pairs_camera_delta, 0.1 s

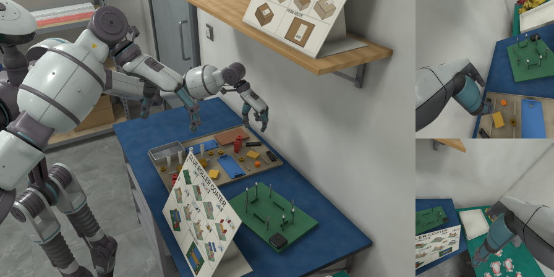R -96 -53 940, 6 83 56, 92 17 -34, 119, tips 21 -14 152, 30 130 154, 6 130 155. L 212 -54 1670, 5 83 56, -85 -26 46, 35, tips 22 -19 154, 22 -93 155, 8 -54 93. Base. Camera 1118, -6 -83 -56

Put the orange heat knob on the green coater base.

R: position x=-1 y=-1 z=+0 rotation rx=+0.1 ry=+0.0 rz=+0.0 | L: position x=+14 y=+42 z=+31 rotation rx=+0.0 ry=+0.6 rz=-0.8 grip=-6 thumb thumb_x=+0 thumb_y=-2 thumb_z=-1 index index_x=+0 index_y=+5 index_z=-1 middle middle_x=+0 middle_y=+1 middle_z=+0 | base forward=+0 left=+0 turn_left=+0.0
